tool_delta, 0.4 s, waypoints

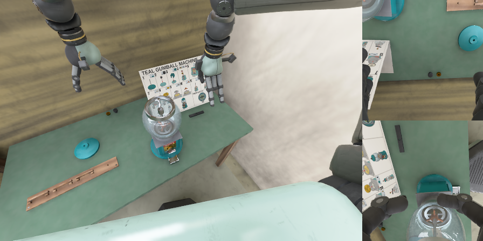R 101 367 459, -3 100 9, 36 10 -93, 34, tips 0 -27 129, 23 99 132, 0 25 131, -23 103 129. L -301 319 416, 0 100 0, -92 0 -38, 126, tips 0 78 143, 23 -77 145, 0 -77 145, -23 -76 145. Base. Camera 726, 0 80 60, 100 0 0

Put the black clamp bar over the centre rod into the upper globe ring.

R503499501500500500500t500500500i500504496m500500500r500500500 L499497500500500500500t500501500i500500500m500500500r500500500 B536480495
